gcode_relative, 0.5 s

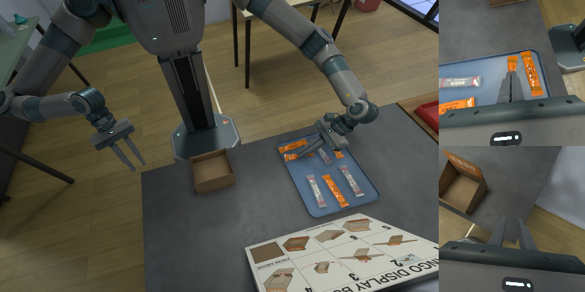R 531 -245 152, 47 17 -86, 34 -94 0, 30. L 613 382 22, -2 -59 -81, -100 3 0, 2. Base. Camera 929 30 763, -53 4 -85, 25 96 -11

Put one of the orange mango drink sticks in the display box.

T2 G91 G1 X-1.8 Y-25.7 Z78.7 A0.0 B0.1 C5.6 S0.0
